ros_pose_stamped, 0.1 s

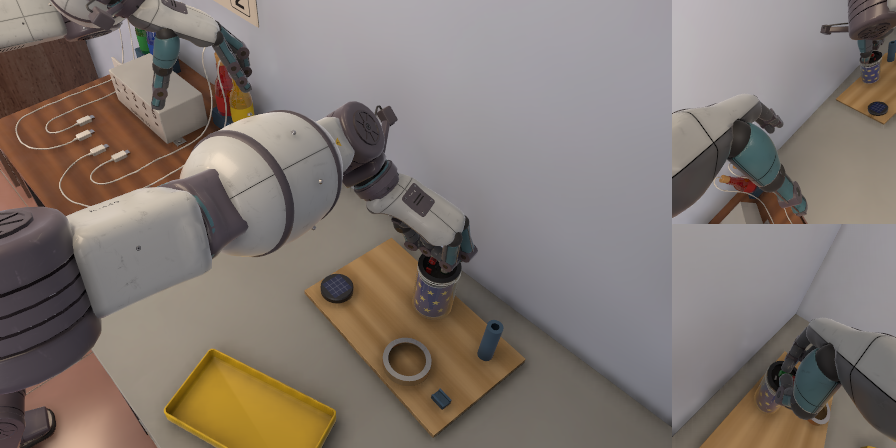R 946 -389 129, 19 0 -98, 50 -86 10, 0, tips 24 46 133, 28 70 136, 9 55 82. L 693 -26 275, 0 0 -100, -100 0 0, 119, tips 21 14 152, 30 -130 154, 6 -130 154. Camera 588 -840 809, 26 62 -74, 92 -39 0
right_pose: {position: {x: 0.9463, y: -0.3891, z: 0.1294}, orientation: {x: 0.959, y: 0.265, z: 0.094, w: 0.025}}
right_gripper: {position: 0.0000}
right_thumb: {thumb_x: 0.0241, thumb_y: 0.0457, thumb_z: 0.1327}
right_index: {index_x: 0.0278, index_y: 0.0701, index_z: 0.1355}
right_middle: {middle_x: 0.0087, middle_y: 0.0548, middle_z: 0.0823}
left_pose: {position: {x: 0.6931, y: -0.0259, z: 0.2754}, orientation: {x: 0.707, y: -0.707, z: 0.000, w: 0.000}}
left_gripper: {position: 0.1190}
left_thumb: {thumb_x: 0.0214, thumb_y: 0.0135, thumb_z: 0.1519}
left_index: {index_x: 0.0299, index_y: -0.1296, index_z: 0.1536}
left_middle: {middle_x: 0.0058, middle_y: -0.1301, middle_z: 0.1545}

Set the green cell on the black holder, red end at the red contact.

right_pose: {position: {x: 0.9468, y: -0.3883, z: 0.1234}, orientation: {x: 0.958, y: 0.265, z: 0.105, w: 0.027}}
right_gripper: {position: 0.0006}
right_thumb: {thumb_x: 0.0245, thumb_y: 0.0485, thumb_z: 0.1316}
right_index: {index_x: 0.0282, index_y: 0.0673, index_z: 0.1343}
right_middle: {middle_x: 0.0087, middle_y: 0.0548, middle_z: 0.0824}
left_pose: {position: {x: 0.6932, y: -0.0260, z: 0.2753}, orientation: {x: 0.707, y: -0.707, z: 0.000, w: 0.000}}
